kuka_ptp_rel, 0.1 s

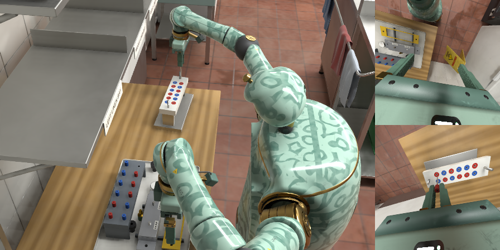R joints 98 77 -80 59 128 -125 31, 415 -658 220, 0 0 -100, 11 99 0, 12. L joints 157 53 -120 126 164 -109 98, 323 230 352, 0 1 -100, 0 100 1, 110. Torso joints 352. Base. Camera 233 870 1221, 7 -75 -66, -99 -11 2

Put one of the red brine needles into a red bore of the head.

R: PTP_REL {A1 -0.27, A2 0.14, A3 -0.02, A4 0.07, A5 -0.14, A6 0.41, A7 -0.30}
R: GRIP(8.8)
